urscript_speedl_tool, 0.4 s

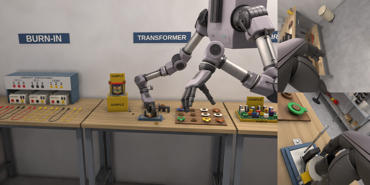R 73 641 1861, 0 100 0, 45 0 -89, 54, tips 15 11 125, 24 80 126, 5 80 125, -12 41 60, -27 39 55. L 235 335 1036, 22 95 -24, 96 -16 22, 96, tips 15 12 123, 26 -105 124, 5 -106 125, -16 -106 122, -40 -102 103. Base. Camera 686, 0 26 97, 100 2 0

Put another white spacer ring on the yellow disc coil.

speedl(in_tool([0.001, 0.000, -0.017, 0.00, 0.00, -0.02]), a=5) # right
rq_move(107) # right
set_thumb([0.001, -0.012, 0.000]) # right
set_index([0.000, 0.009, 0.000]) # right
set_middle([0.000, 0.004, 0.000]) # right
set_ring([0.000, 0.000, 0.000]) # right
set_little([0.000, 0.000, 0.000]) # right
speedl(in_tool([0.000, 0.000, 0.000, 0.00, 0.00, 0.00]), a=5) # left
rq_move(0) # left
set_thumb([0.000, 0.000, 0.000]) # left
set_index([0.000, 0.000, 0.000]) # left
set_middle([0.000, 0.000, 0.000]) # left
set_ring([0.000, 0.000, 0.000]) # left
set_little([0.000, 0.000, 0.000]) # left
set_base([0.000, 0.000, 0.000])
